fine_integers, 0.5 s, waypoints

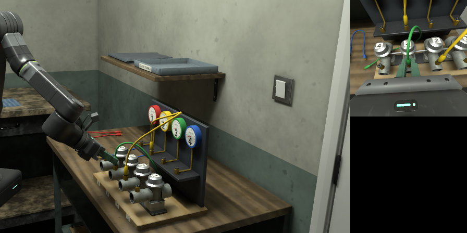R 599 -71 132, 64 48 -60, 60 -80 0, 12. Base. Camera 954 -1321 648, -12 96 -27, 99 13 5
59941,-7132,13188,-24532,-8148,-12207,1153,0,0,0

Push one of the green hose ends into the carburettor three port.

59946,-7092,13204,-24449,-8112,-12304,3052,17,-5,2
